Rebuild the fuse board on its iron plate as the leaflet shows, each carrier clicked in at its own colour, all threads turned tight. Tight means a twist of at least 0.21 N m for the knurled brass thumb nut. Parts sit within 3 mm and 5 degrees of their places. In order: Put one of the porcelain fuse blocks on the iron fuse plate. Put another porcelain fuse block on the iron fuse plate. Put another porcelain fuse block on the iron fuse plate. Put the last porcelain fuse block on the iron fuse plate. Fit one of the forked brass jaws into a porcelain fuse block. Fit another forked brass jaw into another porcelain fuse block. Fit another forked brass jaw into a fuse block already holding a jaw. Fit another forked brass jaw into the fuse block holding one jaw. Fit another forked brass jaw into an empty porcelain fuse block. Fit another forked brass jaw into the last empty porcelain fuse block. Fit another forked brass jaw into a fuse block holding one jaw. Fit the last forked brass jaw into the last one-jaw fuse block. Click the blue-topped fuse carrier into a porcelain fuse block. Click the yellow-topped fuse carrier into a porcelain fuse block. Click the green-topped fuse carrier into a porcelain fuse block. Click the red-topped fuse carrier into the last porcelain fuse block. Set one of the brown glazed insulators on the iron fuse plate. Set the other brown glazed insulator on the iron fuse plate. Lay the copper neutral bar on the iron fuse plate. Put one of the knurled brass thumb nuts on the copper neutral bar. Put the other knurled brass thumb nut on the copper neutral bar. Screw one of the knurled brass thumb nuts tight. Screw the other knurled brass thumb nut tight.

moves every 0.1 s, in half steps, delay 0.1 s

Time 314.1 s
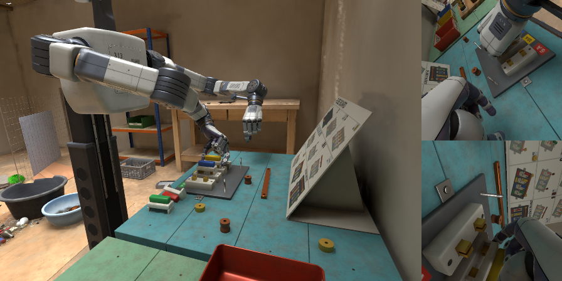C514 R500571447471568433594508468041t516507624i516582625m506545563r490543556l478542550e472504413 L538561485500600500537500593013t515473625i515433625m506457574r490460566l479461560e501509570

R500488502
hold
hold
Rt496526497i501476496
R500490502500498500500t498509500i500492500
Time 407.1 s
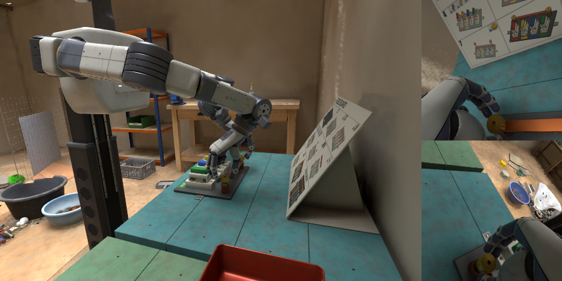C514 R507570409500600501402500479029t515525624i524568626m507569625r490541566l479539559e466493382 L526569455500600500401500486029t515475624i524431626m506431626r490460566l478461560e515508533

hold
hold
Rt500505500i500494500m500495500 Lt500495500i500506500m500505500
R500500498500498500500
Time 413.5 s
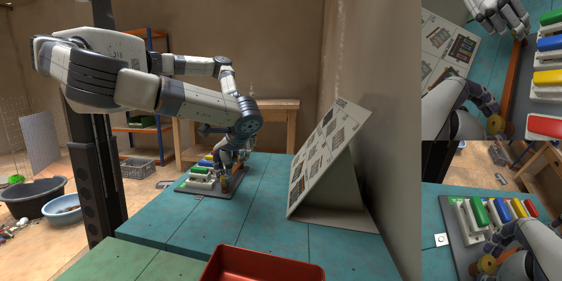C514 R507570409500600501436499577029t515525624i524569626m506569625r490540566l479539559e452497364 L526570455500600501456499590029t515475624i524431625m507431626r490460566l479461559e515488553

R502500500498382500500e571482583 L502500500500432500500e496544494
R502500498498384500500 L500500500500422500500
R500498498496386500500t499500500e545480564 L498498498500410500500
R500500498496396498500 L498500498500398500500
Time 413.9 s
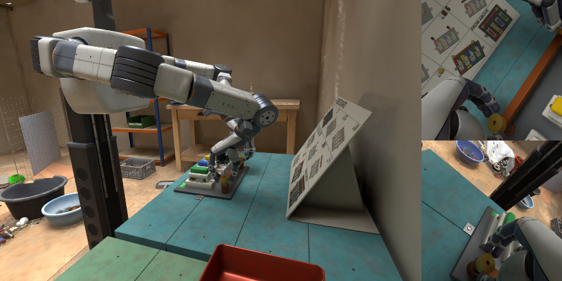C514 R507570409500600502401499517029t515525624i524569626m506569625r490540566l479539559e464494379 L526570455499600500419499558029t515475624i524431625m507431626r490460566l479461559e515497549

R502500496496416498500 L500500498502392498500e509546418
R502500496498454500500 L500502498502398500500
R502500496498484500500 L500500498502416500500e503530424
L498502500502452500500
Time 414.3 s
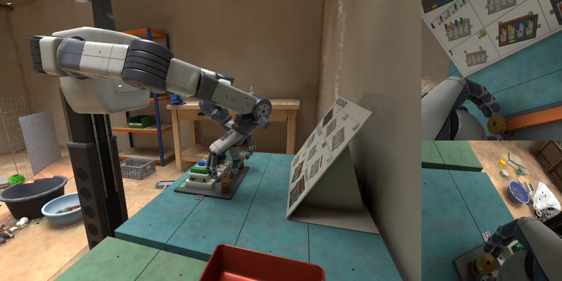C514 R507570409500600501402500479029t515525624i524569626m506569625r490540566l479539559e466492382 L526570455499600499400499492029t515475624i524431625m507431626r490460566l479461559e515506534

hold
R500498502
hold
Rt500504500i500495500m500497500 Lt500497500i500504500m500505499
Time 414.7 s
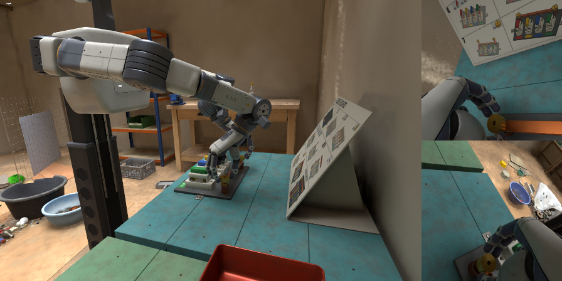C514 R507570409500600500402500478029t515525624i524568626m506569625r490540566l479539559e466492382 L526570455500600500401500486029t515475624i524432625m507431626r490460566l479461559e516506532

Rt500505500i500494500m500496500 Lt500496500i500505500m500506499
Rt500505500i500494500m500496500 Lt500496500i500505500m500506500
Rt501500500i499498500m500495500 Lt500501500i500505500m499500500
R500500500500502500500m500495500 L500500500500502500500i500503500
R500502500500530500500t501504499i499496499m500499500 L500502498500530500500t500493498i499503499m500504498
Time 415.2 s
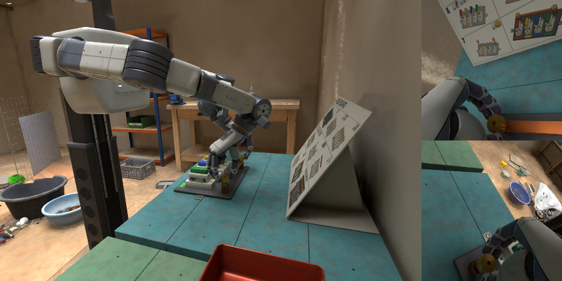C514 R507570409500600500402500479023t515527625i524565626m506564626r490540566l479539559e466492382 L526570455500600500401500486023t515474624i524437626m506434626r490460566l479461559e516506532

R500502500500566500500t501512497i499492498m500498498r500500498l500500499e489510482 L500502498500566500500t501487497i498506498m500507498r500500497l500500497
R500500500500594500500t501518495i499490497m500495497r500500497l501500497 L500500500500592500500i499505498l501500497
R500500500500608500500t502519495i498489497m500493497 L498500502500602500500t501487497i499506498m500507498r500500497e495452580
R500500500502614500500m499492497r500500497l501501497 L498500502500602500500t500485496r500500497l501499498
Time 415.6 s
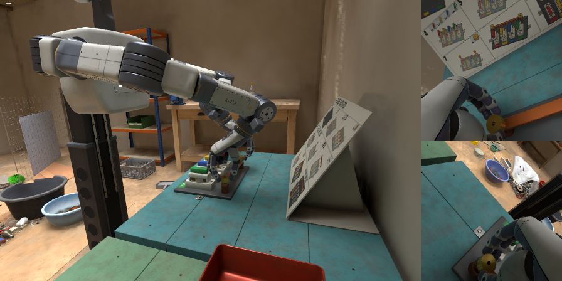C514 R507570409500600499407500537020t514529624i524563626m507564625r490540563l479539557e462495376 L526570455500600501409500542020t516472624i524438625m506436625r490460563l479461557e515500545

R500500500502616500500t503519494r500500497e443506424 L500500500498594500500t500484496i499507498m500508497l501500498
R500500500500616500500i498489496r500500497l500500498 L500500500498584502500t500482495i499508498r500500497l500500498
R500500500500616500500r500500497l500500498e425494419 L500500502500576502500r500500497l500500498
R500500500500614498500 L500500500500568502500l500500498
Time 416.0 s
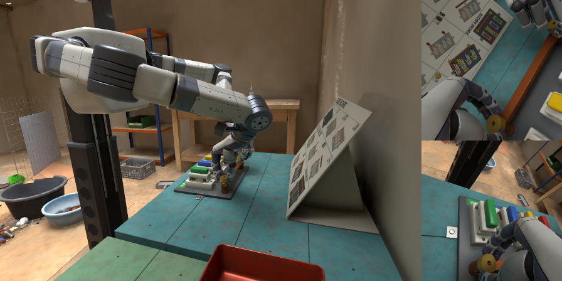C514 R507570409500600499455500589019t514529624i524563626m506563625r490540560l479540555e449496360 L525570455500600501445499584020t516472624i524438625m506436625r490460560l479460554e515490553

R500500500500612498500r500501497l500501498 L500500500498566500500t500487496i499506498m500507497r500499498l500499498
R500500500502594498500e438480450 L500500500498558500500t500488497i499505498m500506498l500499498
R500500500502574500500 L502500500500550500500r500499499
R500500500502562500500r499501499l500501499 L504500500500546500500r499499499l500499499e504496490
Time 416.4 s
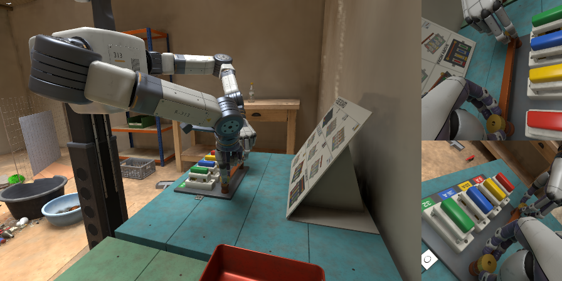C514 R507570409500600500525500597019t514529624i524563625m506563625r490541557l479541552e436492349 L525570455500600501486499599020t516472624i524438625m506436625r490459557l479459552e517479549

R500500500500556500500 L504500500500550500500t500487496e496546506
R500500500500552500500 L502500500500556500500t499484495i498506498m500507497r500499499e492572510
R502500500500548500500r500501499 L502500500500568500500t498482495i498508498m500508497r500499499
R500500500500546500500 L502500500500578500500r500498499
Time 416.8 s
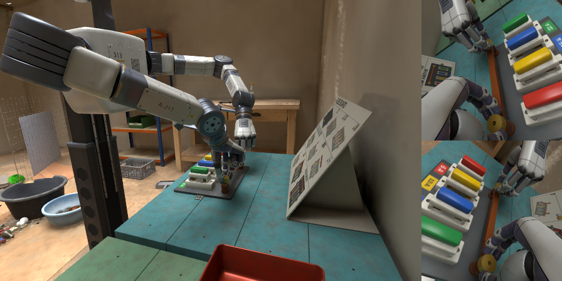C514 R507570409499600500561500580019t513529624i524563625m506563625r490542557l478542552e434485347 L525570455500600501523499597020t517472624i524437625m506437625r490458556l478459551e516490549

R500500500500546500500e502476500 L502500498500592502500e508536446
R500500502500548500500 L502500498500604502500
R500500500500548500500 L502500498500612500500e514518401
R500500500500550500500 L502502498500616500500
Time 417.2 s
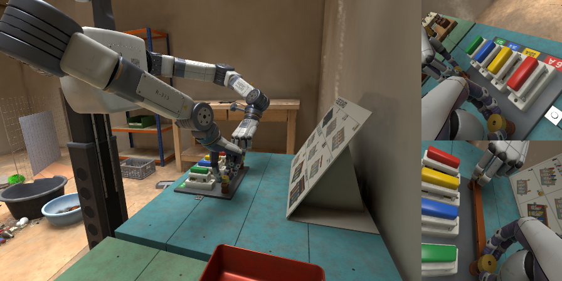C514 R507570409500600500583500556019t513529624i524563625m505564625r490542556l478542551e433483346 L526570455500600500578500562020t517471624i524437626m506437625r490457556l478458551e518495535

R500500500500556500500 L502500498500618500500e506502388
R502500500500562500500 L500500498502620500500
R502500500500572500500 L500500496502620500500t496483495e494484394
R502500500500584500500 L500500496502620500500
